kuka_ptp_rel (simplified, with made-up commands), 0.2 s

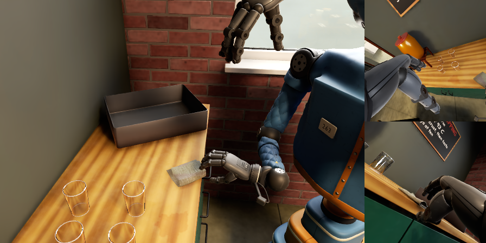R joints 18 12 -56 104 -78 -100 78, 479 -181 14, 61 -57 -56, 41 -38 83, 46, tips 17 16 124, 26 78 125, 6 78 125, -15 78 121. L joints 124 2 -56 63 66 -115 53, 510 14 497, 0 0 -100, -100 0 0, 96, tips 17 13 122, 29 -106 123, 6 -107 125, -18 -107 121. Torso joints 370. Camera 847 452 656, -34 -79 -52, -92 39 0

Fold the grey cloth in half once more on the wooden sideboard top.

R: PTP_REL {A1 0.52, A2 0.21, A3 0.66, A4 -0.42, A5 0.74, A6 0.67, A7 0.16}
R: GRIP(46.1)
